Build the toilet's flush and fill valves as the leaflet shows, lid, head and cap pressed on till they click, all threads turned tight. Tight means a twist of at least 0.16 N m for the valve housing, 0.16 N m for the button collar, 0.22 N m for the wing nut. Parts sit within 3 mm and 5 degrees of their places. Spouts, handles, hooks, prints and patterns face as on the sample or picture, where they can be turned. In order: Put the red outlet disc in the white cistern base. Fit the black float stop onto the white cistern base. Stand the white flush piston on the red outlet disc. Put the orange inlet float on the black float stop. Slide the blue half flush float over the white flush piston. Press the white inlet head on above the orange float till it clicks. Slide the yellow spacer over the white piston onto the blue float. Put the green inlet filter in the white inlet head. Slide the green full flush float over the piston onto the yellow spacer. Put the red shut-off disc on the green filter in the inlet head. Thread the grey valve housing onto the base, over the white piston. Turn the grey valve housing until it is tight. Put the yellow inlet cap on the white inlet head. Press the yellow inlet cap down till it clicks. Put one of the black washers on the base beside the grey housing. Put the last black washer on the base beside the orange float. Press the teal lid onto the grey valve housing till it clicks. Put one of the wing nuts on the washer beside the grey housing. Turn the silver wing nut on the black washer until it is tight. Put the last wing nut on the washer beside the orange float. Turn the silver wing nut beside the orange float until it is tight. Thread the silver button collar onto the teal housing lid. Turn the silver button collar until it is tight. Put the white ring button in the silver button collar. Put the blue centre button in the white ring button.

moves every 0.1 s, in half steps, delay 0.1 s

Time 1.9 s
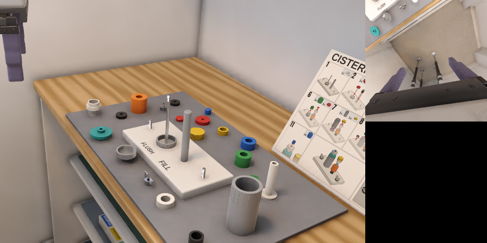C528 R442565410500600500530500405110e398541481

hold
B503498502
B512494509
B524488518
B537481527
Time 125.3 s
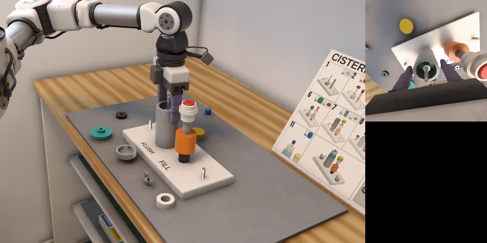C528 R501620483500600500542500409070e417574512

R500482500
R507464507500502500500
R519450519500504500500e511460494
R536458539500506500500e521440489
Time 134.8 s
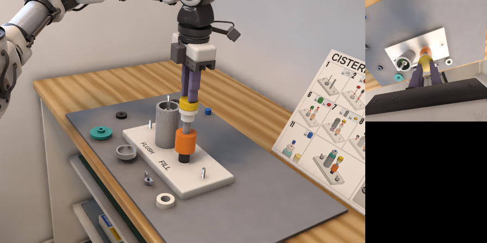C528 R513600465500600500547500412019e434555506

R500514500
R500518500
R500522500
R502530500
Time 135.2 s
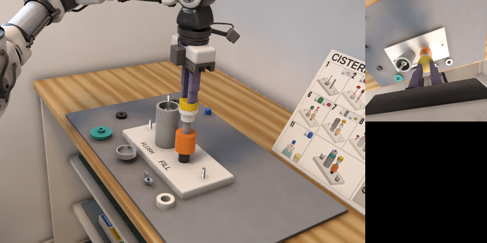C528 R512601465500600500547500412019e434555506

R502534502
hold
R502534502
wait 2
R502522502
R502508502
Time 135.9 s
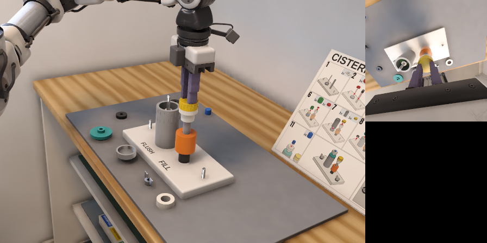C528 R512601465501600500547500412019e434555506

R501486506
R500466514500498500533
R496466543500492500500
R493486572500486500500
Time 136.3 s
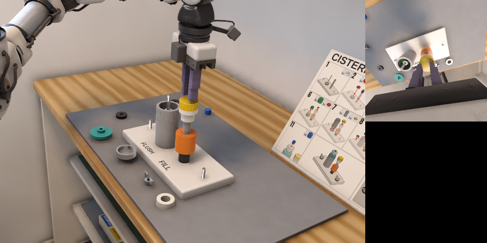C528 R513597467500600500548500412019e432554506

R491510599500484500500
R490524609500482500500
R489532613500480500500
R489538611500480500500
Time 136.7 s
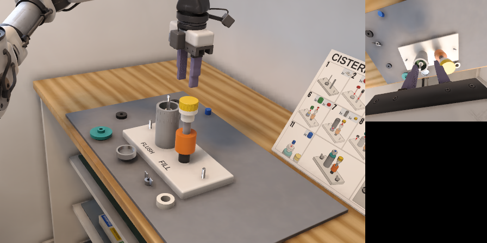C528 R511599487500600500558500418052e424558509

R491542611502482500500
R490546609502482500500
R490548607502480500500
R490550607500480500500
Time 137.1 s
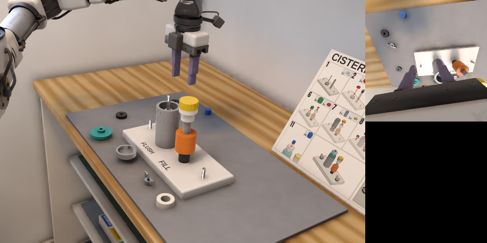C528 R508608509500600500568500427052e419564511

R490554605500482500500
R489556603502482500500
R491560601502482500500
R493562598502484500500
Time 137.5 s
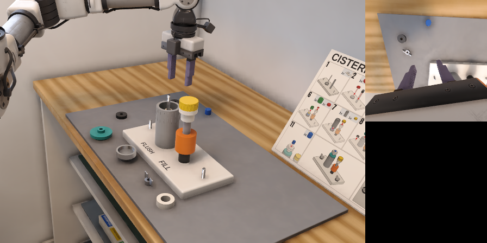C528 R506619530499600500577501436052e419570512

R492568590500486500500
R492568580502486500500
R495562559502488500500
R498554541502492500500
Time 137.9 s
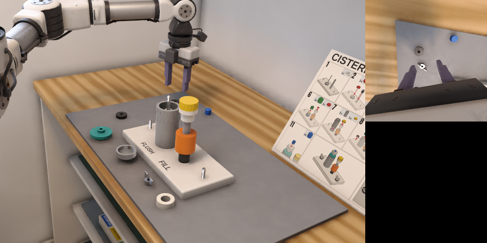C528 R504633548499600500583501445052e422577513

R501538520
R499524508
R500510502
hold
